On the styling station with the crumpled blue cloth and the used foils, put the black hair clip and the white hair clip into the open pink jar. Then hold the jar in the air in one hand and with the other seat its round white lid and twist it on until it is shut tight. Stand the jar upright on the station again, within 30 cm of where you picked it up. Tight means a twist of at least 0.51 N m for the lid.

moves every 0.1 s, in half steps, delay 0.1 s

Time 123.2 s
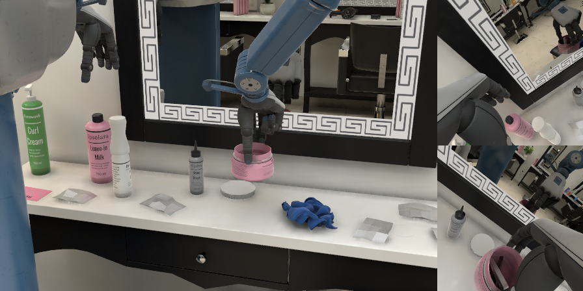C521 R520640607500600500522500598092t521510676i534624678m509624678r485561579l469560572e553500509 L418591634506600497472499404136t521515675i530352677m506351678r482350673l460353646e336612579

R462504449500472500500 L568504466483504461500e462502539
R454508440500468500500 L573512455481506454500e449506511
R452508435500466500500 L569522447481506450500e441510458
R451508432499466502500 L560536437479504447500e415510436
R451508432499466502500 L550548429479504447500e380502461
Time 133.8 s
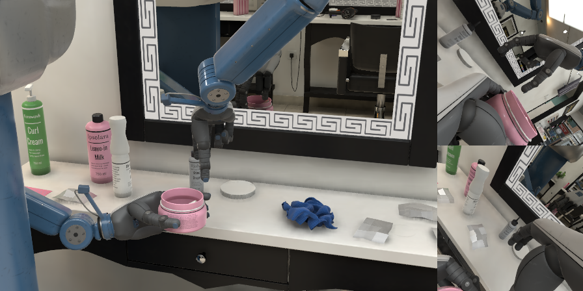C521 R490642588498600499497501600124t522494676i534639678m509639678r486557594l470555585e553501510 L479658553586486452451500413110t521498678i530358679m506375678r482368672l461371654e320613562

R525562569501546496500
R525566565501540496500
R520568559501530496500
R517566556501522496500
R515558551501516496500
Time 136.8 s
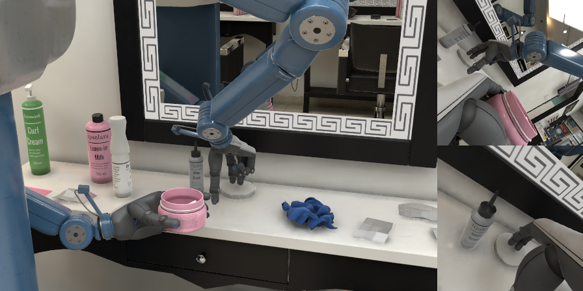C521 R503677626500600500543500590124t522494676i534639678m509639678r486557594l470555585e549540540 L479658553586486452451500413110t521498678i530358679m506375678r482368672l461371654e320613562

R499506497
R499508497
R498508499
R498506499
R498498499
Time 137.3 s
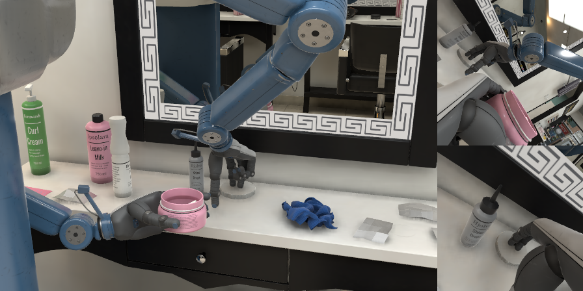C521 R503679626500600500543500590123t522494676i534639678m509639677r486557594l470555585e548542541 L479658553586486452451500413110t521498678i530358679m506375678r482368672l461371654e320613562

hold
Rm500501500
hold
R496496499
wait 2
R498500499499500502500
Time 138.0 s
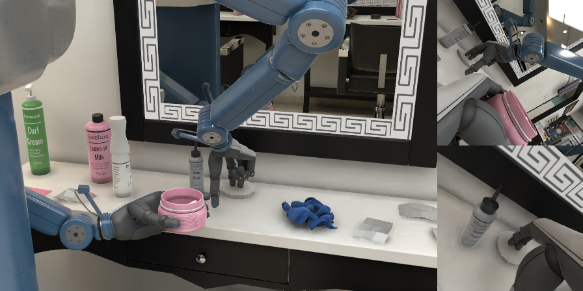C521 R503679626500600500543500590124t522494676i534639678m509639678r486557594l470555585e548542540 L479658553586486452451500413110t521498678i530358679m506375678r482368672l461371654e320613562

R498504499
R497504492
R494502483
R491502473m500499501
R491502469 Lt501480502i499511503m500507500
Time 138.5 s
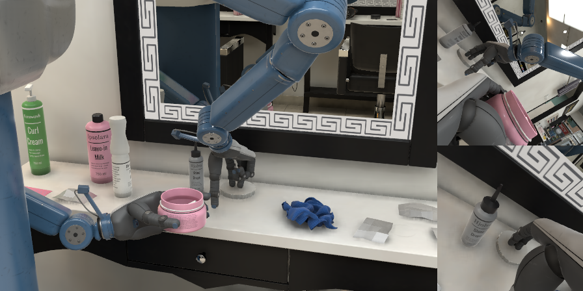C521 R503679625500600500543500590125t522494676i534639678m509641677r486557594l470555585e548542539 L479658553586486452451500413110t521498678i530358679m506375678r482368672l461371654e321613562

R488502463
R489502462m500497501
R487502461m500496501
R488502463
R489502468m500496501
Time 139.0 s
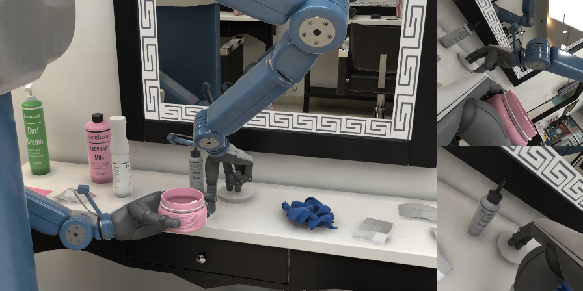C521 R500679616500600501543499590124t522494676i534639678m509641678r486557594l470555585e548541535 L479658553586486452451500413109t522497678i530358679m505374679r482368672l461371654e321613562

R491502473m500496501
R493502480
R495502485
hold
hold
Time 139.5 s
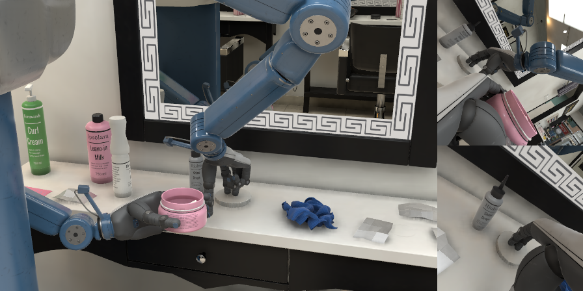C521 R499679612500600501543499590124t522494676i534639678m509639678r486557594l470555585e548541533 L479658553586486452451500413109t522497678i530358679m505374679r482368672l461371654e321613562

Rm500497500
hold
hold
R499496497497502501500
R500488500
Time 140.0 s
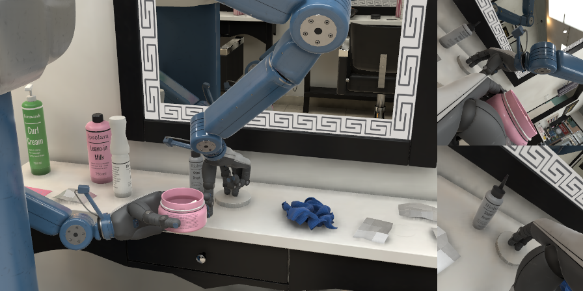C521 R499679612500600501543499590123t522494676i534639678m509638678r486557594l470555585e548541533 L479658553586486452451500413109t522497678i530358679m505374679r482368672l461371654e321613562

R505482508499506502500m500499500
R510480519499508502500m500502499e505488510
R513482528500512500500
R516486536500514500500m500502500
R517492534500516500500
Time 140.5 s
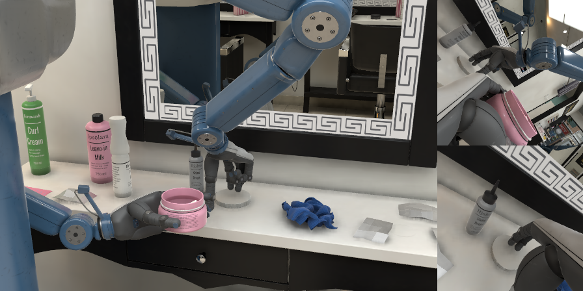C521 R501676615499600500549500587123t522494676i534639678m509638677r486557594l470555585e549539534 L479658553586486452451500413109t522497678i530358679m505374679r482368672l461371654e321613562

R518494532500514500500
R513496522499510497500
R508496514499506497500
R502496507
hold
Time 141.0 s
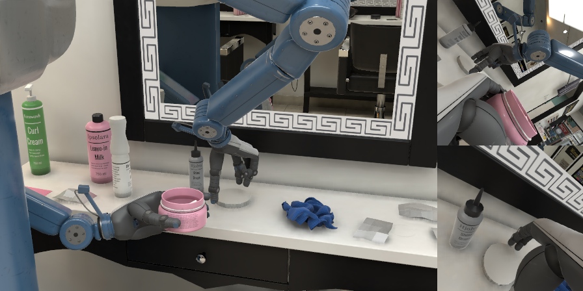C521 R506675623499600500558501581123t522494676i534639678m509639678r486557594l470555585e549540538 L479658553586486452451500413109t522497678i530358679m505374679r482368672l461371654e321613562

hold
hold
R497498501
R499500504
R502502507
R501504509
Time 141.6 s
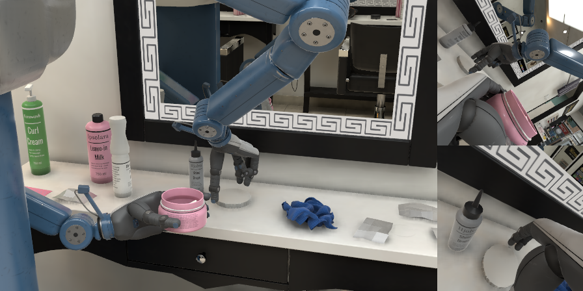C521 R506675624500600500558500581123t522494676i534639678m509639678r486557594l470555585e548541538 L479658553586486452451500413109t522497678i530358679m505374679r482368672l461371654e321613562

R501504509
R501504509
R501504509
R499504508
R499502508
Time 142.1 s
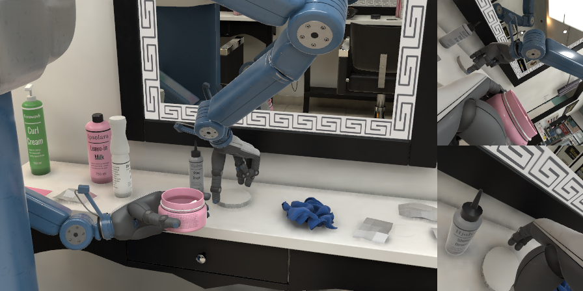C521 R507677626500600500558500581123t522494676i534639678m509639678r486557594l470555585e548542540 L479658553586486452451500413109t522497678i530358679m505374679r482368672l461371654e321613562

R501502509
R502504507
R499506502 Lt500481501m501509499
R498508499
R498508499
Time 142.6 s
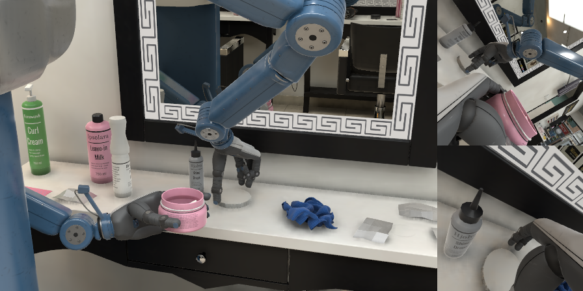C521 R507679628500600500558501582123t522494676i534639678m509639678r486557594l470555585e547544541 L479658553586486452451500413109t522497678i530358679m506374679r482368672l461371654e321613562

R498508499e499504508
R498508499e499502508
R498508499
R496508499
R496508499
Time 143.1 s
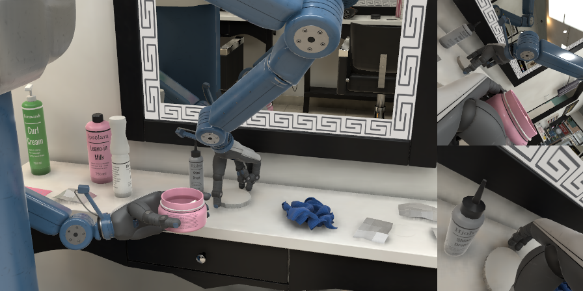C521 R507682628500600500558500581123t522494676i534639678m509639678r486557594l470555585e546545543 L479658553586486452451500413109t522496678i530358679m506374679r482368672l461371654e321613562

R499508497
R499508497
R496496499m500501500
hold
R500496500
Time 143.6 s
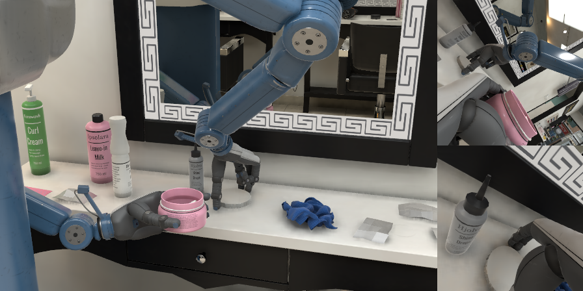C521 R507683628500600500558500582124t522494676i534639678m509639678r486557594l470555585e546546542 L479659553586486452451500413109t522496678i530358679m506374679r482368672l461371654e321613562

hold
hold
hold
Rt500504500i500497500m500497500
Rt500508500i500493500m500494500
Rt499510500i500490500m500491500
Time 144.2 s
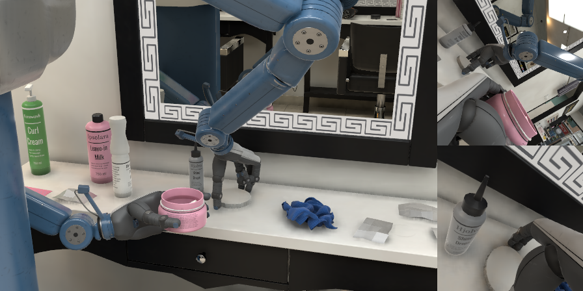C521 R507683628500600500558500581119t522497676i534637678m509637678r486557594l470555585e546546542 L479658553586486452451500413109t522496678i530358679m506374679r482368672l461371654e321613562

Rt499511500i500490500m500490500
Rt500506500i500490500m500489500
Rt500502500i500498500m500499500
Rt501514501i499495501m500496500r500500498l500501498
Rt501527500i499491501m500492500r500500496l501500496
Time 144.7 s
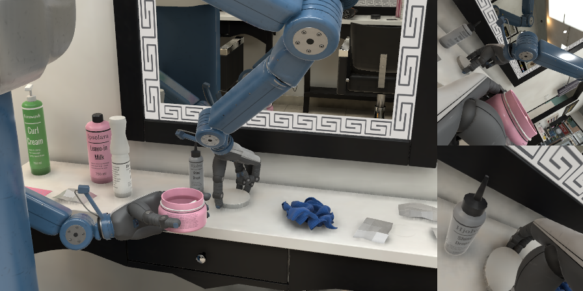C521 R507683628500600500558500581101t521505676i534627678m509628678r486557593l470555584e546546542 L479658553586486452451500413109t522496678i530358679m506374679r482368672l461371654e321613562

Rt501533499i499485501m500486499r500500496l501501496
Ri499484500r500500496l501501496
Rm500484498r500500496l501501496
Rt502530498r500501496
Rr500501496l500501497
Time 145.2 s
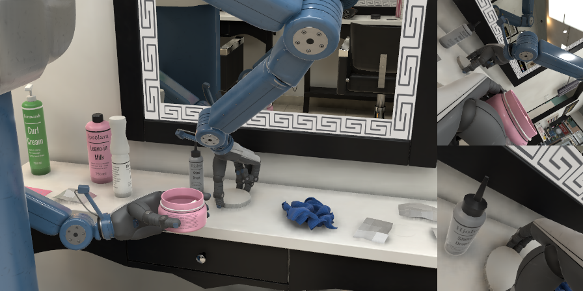C521 R507683628500600500558501581099t521507677i534627678m509628678r486557587l470557578e546546542 L479658553586486452451500413109t522496678i530358679m506374679r482368672l461371654e321613562

R497496497m500485499r500501496l500501497
R495488490
R493480485r500501496l500501497 L498498499503500499500
R493472478
R489468472 L498498499503500499500
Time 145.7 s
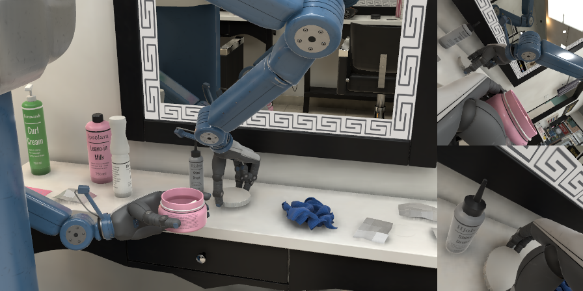C521 R507680626500600500558500581099t521507677i534627678m509628678r486558581l469559573e547544540 L479659553586486451451501413109t522496678i530358679m506374679r482368672l461371654e321613562

R489464462r499502499l500501499 L498498499503500497500
R484460453
R482452446500496500500 L497496501503500499500
R477444442499490502500r500502499 L498498499503500499500
R475436437499484502500 L498498499503500499500
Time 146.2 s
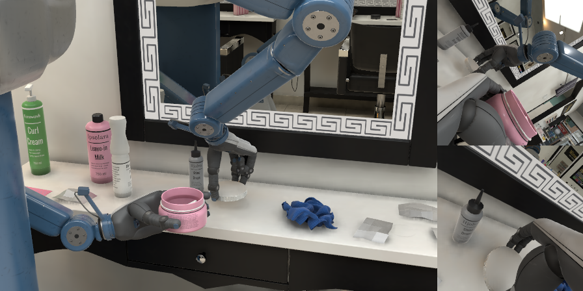C521 R503668614500600500556500583099t521507677i534627678m509628678r486560580l469560572e550535531 L479659553586486451451504413109t522496678i530358679m506374679r483368672l461371654e322613563

R473430436500478500500 L498498499503500499500
R471426436500470500500 L497496501503500499500
R469428435499462502500 L498498499503500499500
R468434432499456502500 L498498499
R466442432499450502500
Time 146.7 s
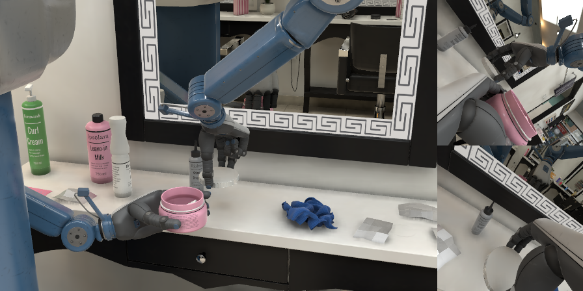C521 R496650597501600500530500595099t521507677i534627678m509628678r486561579l469560572e553515518 L479659553586486451451506413109t522496678i530358679m506374679r483368672l461371654e322613563

R466448432499446502500
R468454432499442502500
R467456430499440502500
R468456428499440504500
R468458428499442504500e485426460
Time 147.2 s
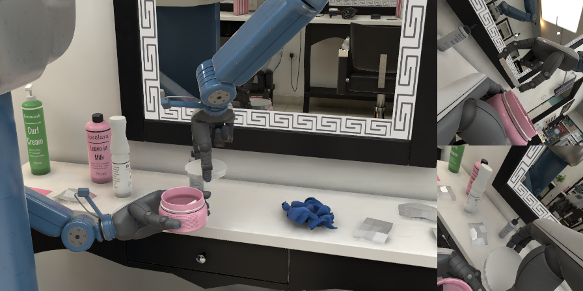C521 R488638580501600501479500598099t521507677i534627678m509628678r486561579l469560572e552494507 L479659553586486451451506413109t522496678i530358679m506374679r483368672l461371654e322613564

R466464427499444504500
R463474424499446502500 Lt499482501i500509502
R463486422497450501500
R468500432497458501500
R474510445497468503500
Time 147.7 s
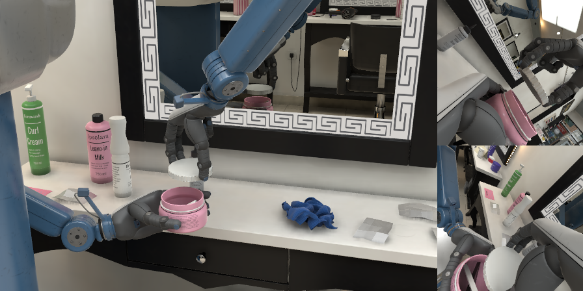C521 R480633562501600501438500579099t521507677i534627678m509628678r486561579l469560572e550482501 L479659553586486451451506413108t521496678i530359679m506374678r483368672l461371654e323613564

R481522459497480503500
R487526473499488502500
R490524486
R495518496
R496512500
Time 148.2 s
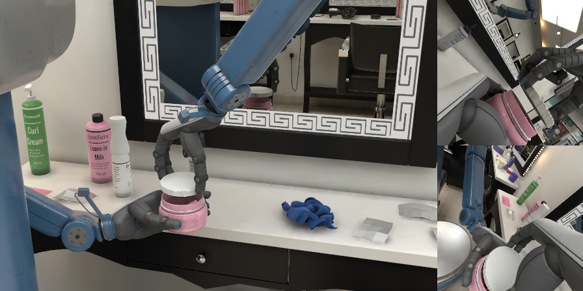C521 R477639555499600501430499572099t521507677i534627678m509628678r486561579l469560572e550488500 L479659553586486451451506413108t521496678i530359679m506374678r483368672l461371654e322613564

R496506500498500499500 Lt501483501
hold
hold
hold
R496500500
R496504500
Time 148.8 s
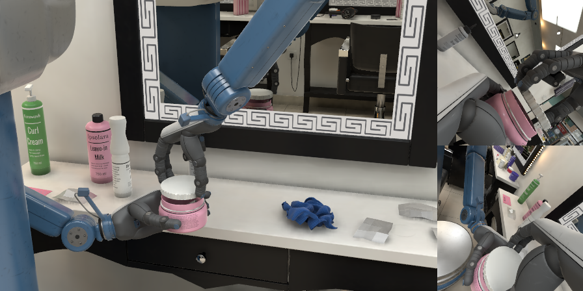C521 R477640555500600500430500572099t521507677i534627678m509628678r486561579l469560572e550489501 L479659553586486451451506413108t521496678i530359679m506374678r483368672l461371654e322613563

R494508498
R494508498
R494508500
R496508500
R496508499
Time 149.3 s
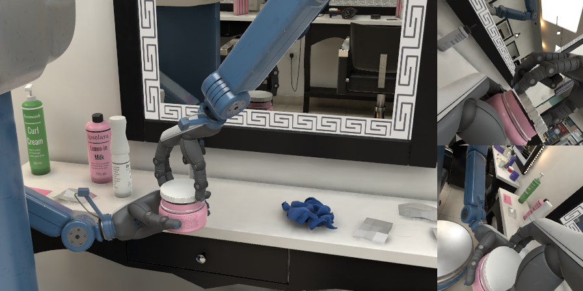C521 R477643555499600500430500572099t521507677i534627678m509628678r486561579l469560572e551491502 L479659553586486451451506413108t521496678i530359679m506374678r483368672l461371654e322613563

R496508500
R496506500
R496506500
R497506501
R496496500 L498498499
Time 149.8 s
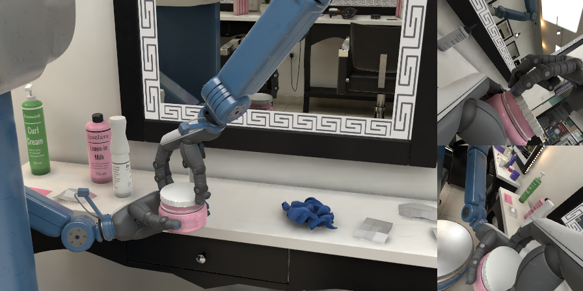C521 R477645555499600500430500572099t521507677i534627678m509628678r486561579l469560572e551493503 L479659553586486451451506413108t521496678i530359679m506374679r483368672l461371654e323613564

hold
Rt503531498i498484500
Lt501483502i498508502
L496498499
hold
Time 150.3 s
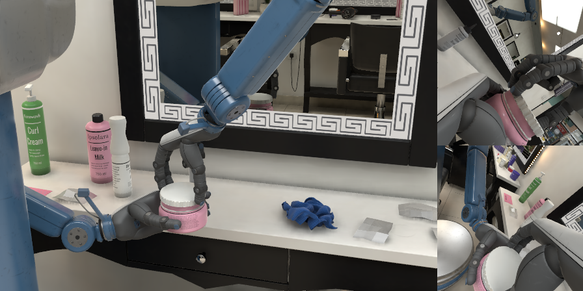C521 R477645555500600500430500572099t522507677i534627678m509628678r486561579l469560572e551493503 L479659553586486451451506413109t522496678i530358679m506374679r483368672l461371654e323613564

R497498501
R498498506
R497500507
R494500504
R492500499
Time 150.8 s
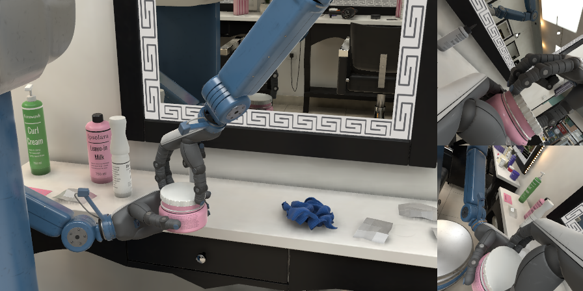C521 R477645556499600500430500572099t523507677i534627678m509628678r486561579l469560572e551493503 L479659553586486451451506413110t522497679i530356679m505374679r483368672l461371654e323613564

R489500496
R490500492
R495500492
R498498493
R500500494
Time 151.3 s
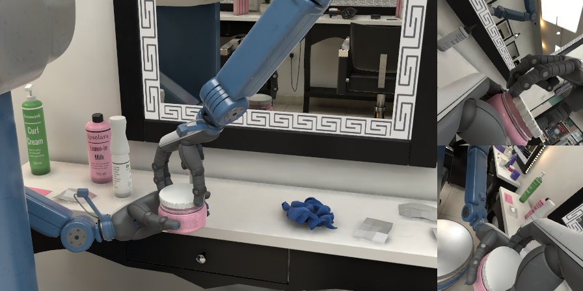C521 R476646555500600500430500572099t522507677i534627678m509628678r486561579l469560572e551494503 L479659553586486451451506413111t522497679i530357679m505374679r483368672l461371654e322613563

R501500496
R504500500t501531498m500486499
R506500502
R502500505
R500500506
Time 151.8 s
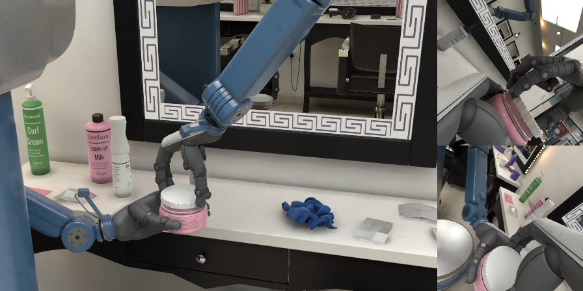C521 R477646555499600500430499572099t521508677i534627678m509628678r486561579l469560572e551493503 L479659553586486451451506413110t521497679i530357679m505374679r483368672l461371654e323613563

R497500507
R496500505
R494498500
R493498495
hold
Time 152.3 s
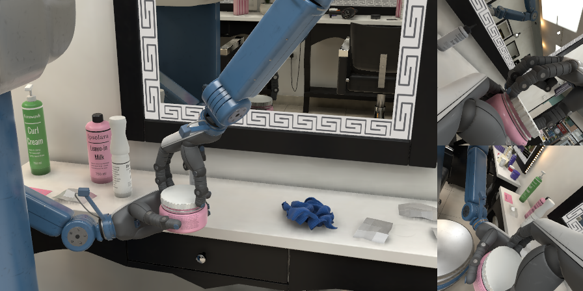C521 R477646555500600500430500572099t521508677i534627678m509628678r486561579l469560572e551494503 L479659553586486451451506413110t522497679i530357679m505374679r483368672l461371654e322613564

R496500499
R496500500
R496500500
hold
hold
R496500499500538500500
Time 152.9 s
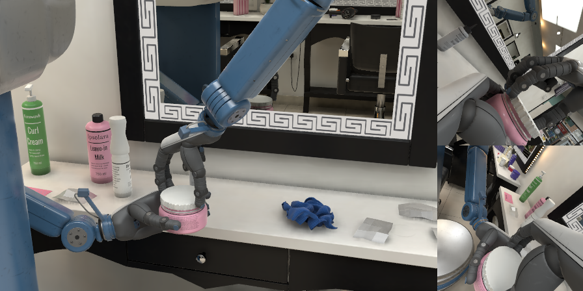C521 R477647555500600500430500572099t521508677i534627678m509628678r486561579l469560572e551495504 L479659553586486451451506413110t521497679i530357679m505374679r483368672l461371654e323613563

R496500499500576500500
R496498499500592500500
R494500498501592498500
R496500499501590498500
R496500499499590497500
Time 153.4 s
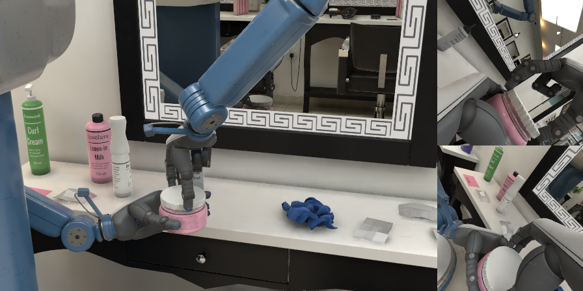C521 R477647555498600500482500598098t520508677i534627678m509628678r486561579l469560572e552500506 L479659553586486451451506413110t521497679i530357679m505374679r483368672l461371654e322613564

R497502497499592497500
R495502496499594497500
R495502496497594497500e488616560
R495502496497598497500t503530498
R493502497497602497500
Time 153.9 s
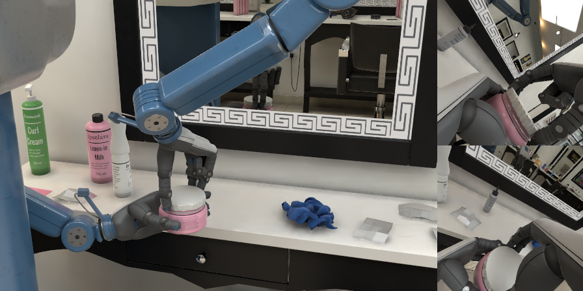C521 R477647555498600501567501575098t521508677i534627678m509628678r486561579l469560572e551530521 L479659553586486450451506413110t521497679i530357679m505374679r483368672l461371654e323613564

R493502495495604496500e466610551
R493500495495598496500e468590544
R493500497495572496500
R495500496495544496500
R495500496497528497500
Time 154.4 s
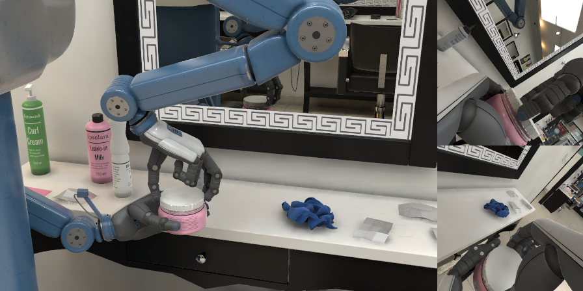C521 R476647556499600501600501506098t522508677i534627678m509628678r486561579l469560572e544548529 L479659553586486451451506413110t520497678i530357679m505374679r483368672l461371654e322613563

R495500496498524499500
R495500496498524499500e490514481
R495500496498524499500e483518455
R495500496498526499500e480520441
R496500494498526499500e478520440 Lt504481501i498510502m501508499
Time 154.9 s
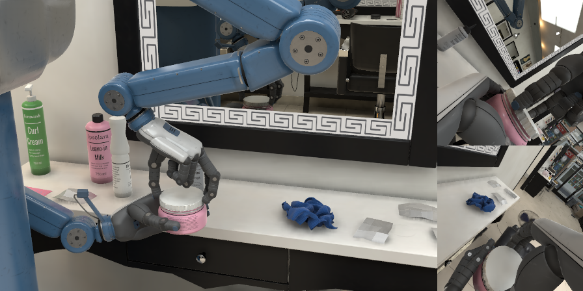C521 R476647556500600500599500484098t522508677i534627678m509628678r486561579l469560572e541552522 L479659553586486451451506413110t520497678i530357679m505374679r483368672l461371654e323613564

R498500495501520498500e481516454
hold
hold
R498498499500500500500
Rt499530498
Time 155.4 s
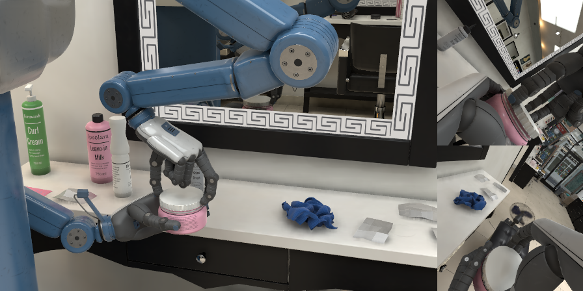C521 R476647556500600501596500473099t523507677i534627678m509628678r486561579l469560572e539554517 L479659553586486451451506413107t522496678i529361679m505374679r483368672l461371654e323613563

hold
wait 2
Rt499517499i499491500m500492499 Lt501483502m501509500
Rt500502500i500499500m500499500
Rt500499500i500501500m500501500
hold
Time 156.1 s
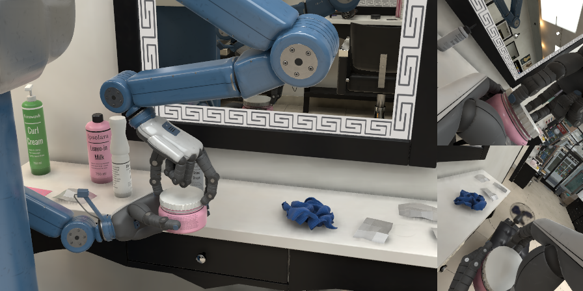C521 R476647556500600501596500473102t523505677i535628678m509629678r486561579l469560572e539554516 L479659553586486451451506413108t522497679i529360679m505374679r483368672l461371654e323613563

Ri500501500m500501500
Rt499500500i500501500m500501500
Rt499496500i499504500m500505500 Lt500482501m501510499
Rt499494500i499505500m500504500r500498506l501498505
Rt499495500m500502500r500498505l500498504
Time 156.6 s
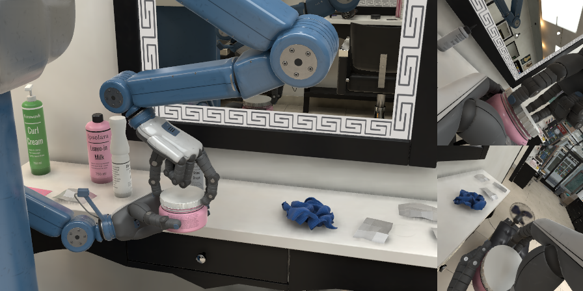C521 R476647556500600501596500473108t522502677i534632678m509632678r486561580l469559572e539554516 L479659553586486451451506413108t523495679i529359679m506373679r483368672l461371654e323613563

Rt499498500i500501500r500497509l501497508
R496498499500490500500t500498500i500502500m500503500r500500505l500499505 Lt498484501
R497500497498470499500t500497500i500503500m500504500r499501505l500500504
R498502495500442500500r500500503l501500502
R499502497500414500500l501500502
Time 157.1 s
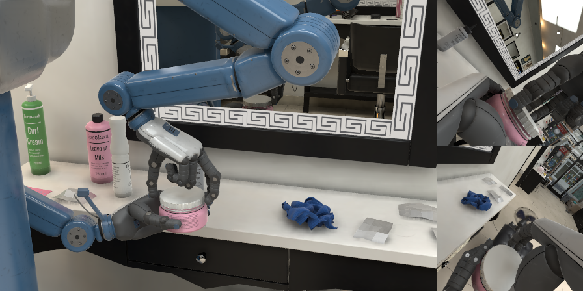C521 R476647555500600499599500487118t522497677i534636678m509636678r486559590l469557581e539553516 L479659553586486451451506413108t522495679i529359679m506373679r483368672l461371654e323613564

R501500498502396501500r500499502l501500502
R498500499502390501500r500499502l500500502e543396482
R498500499504390501500r500499502
R498498499504392501500l501499501
R497496497503394503500
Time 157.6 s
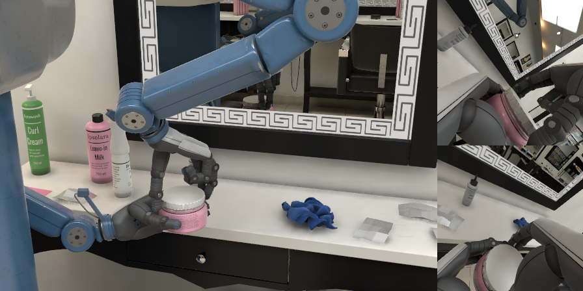C521 R477649556501600499562500578120t522496677i534637678m509637678r486557593l469556584e549528511 L479659553586486451451506413108t522495679i528359679m506373679r483368672l461371654e323613564

R496496499503396503500
R497496497503398503500
R497496497500400504500 Li501508502
R499496497500404504500
R501496498500418504500
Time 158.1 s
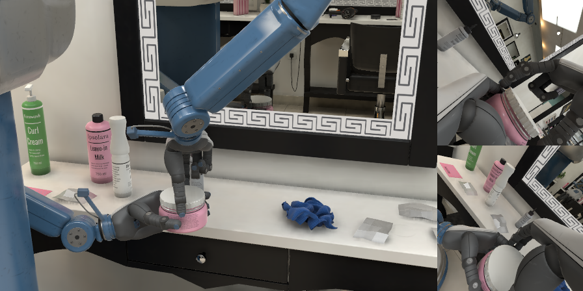C521 R476649555502600500476501597120t522496677i534637678m509637678r486557594l470555584e553503508 L479659553586486451451506413108t521495679i530359679m506373679r483368672l461371654e323613563

R501496498500434504500t500501500i500499500m500499500
R499496497501460503500t500505500i500496500m500496500
R498496499i500495500m500495500
R496498500499498502500t500505500i500495500m500495500
Rt500505500i500495500m500495500
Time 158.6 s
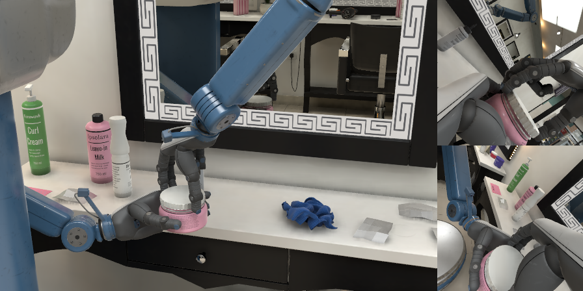C521 R476648555501600500446500584111t522501677i534632678m509633678r486557594l470555584e553497508 L479659553586486451451506413108t521495679i530359679m506373679r483368672l461371654e322613564

Rt500505500i500495500m500495500
Rt500505500i500495500m499500500
Rt500505500i500501500m500501500
R498498499t500502500i500498500m500499500
Rt500512500i499492500m500492499r500500498l500500498
Rt501523500i499485501m500487499r500500496l500500496
